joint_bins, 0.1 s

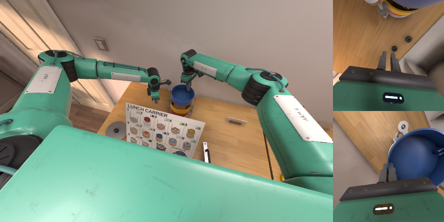R joints 81 1 -96 53 -95 91 -10, 687 2 181, -10 -19 -98, -89 45 0, 3. L joints 82 41 -107 101 80 -70 -6, 565 205 132, -1 0 -100, -93 -37 0, 13. Torso joints 841. Base. Camera 126 19 738, 52 13 -84, 25 -97 0

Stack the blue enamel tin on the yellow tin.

126 127 127 126 127 126 127 0 128 128 128 128 128 128 128 30 128 128 128 128
